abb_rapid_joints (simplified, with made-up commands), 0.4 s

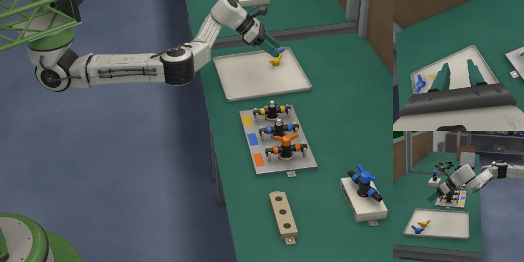R joints 48 91 -93 88 43 -84 -92, 1027 -219 924, 52 -53 -67, -70 -71 0, 43. Torso joints 238. Base. Camera -158 -1506 1886, 43 68 -60, 80 -59 -8
MoveAbsJ [48.4,90.7,-92.8,88.4,42.7,-84.4,-91.6], v10, fine, tool0;
g_MoveTo 42.5;
Set_torso [238.0];
Set_base [0.0,0.0,0.0];

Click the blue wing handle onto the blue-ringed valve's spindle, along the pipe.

MoveAbsJ [31.9,91.6,-94.5,70.7,44.3,-83.5,-90.6], v300, fine, tool0;
Set_torso [233.8];
